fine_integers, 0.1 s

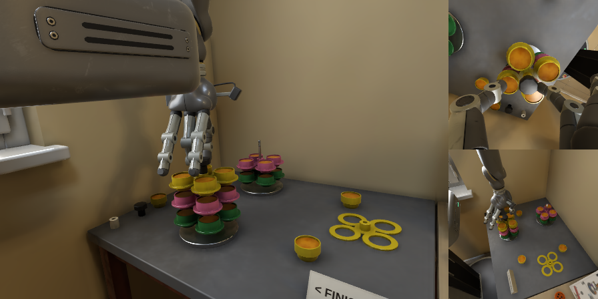R 366 131 180, 0 0 -100, -92 -40 0, 56, tips 0 -44 177, 30 122 159, 0 35 179, -30 123 158. Camera -59 -277 324, 76 61 -22, 61 -79 -8
36573,13096,17960,-26249,17202,-30,5634,0,-4420,17659,3034,12199,15890,0,3543,17850,-3034,12270,15841

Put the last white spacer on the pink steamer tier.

36003,13986,20051,-26267,17228,14,4723,0,-3620,17559,3034,12341,15755,0,3381,17768,-3034,12389,15716
